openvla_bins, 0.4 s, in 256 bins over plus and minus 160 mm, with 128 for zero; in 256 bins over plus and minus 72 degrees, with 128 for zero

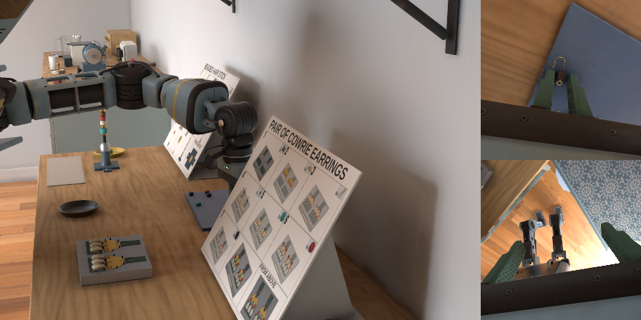R -454 18 1045, 2 97 26, -25 25 -94, 110. L -5 116 1529, 2 97 25, -42 -22 88, 20. Base. Camera 530, -2 -97 -26

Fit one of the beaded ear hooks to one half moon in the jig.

128 128 128 128 128 128 255 128 129 128 128 128 128 17 128 128 128
